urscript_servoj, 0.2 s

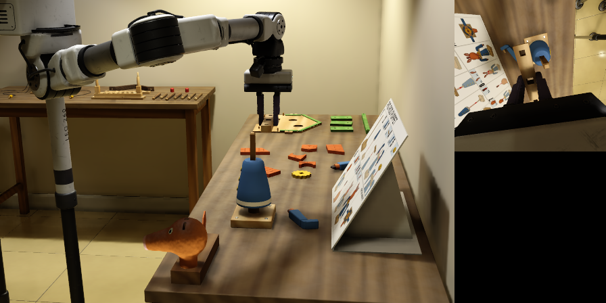R joints 24 105 -88 103 -75 89 155, 672 236 252, 0 0 -100, -97 -24 0, 23. Torso joints 663. Base. Camera 1188 -1225 594, -38 89 -26, 92 39 -2
servoj([0.4224, 1.8244, -1.5346, 1.8032, -1.3129, 1.5498, 2.7104])
rq_move(201)
set_torso([0.663])
set_base([0.000, 0.000, 0.0000])

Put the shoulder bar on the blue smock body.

servoj([0.4649, 1.8287, -1.5253, 1.8861, -1.3093, 1.5356, 2.7491])
rq_move(255)
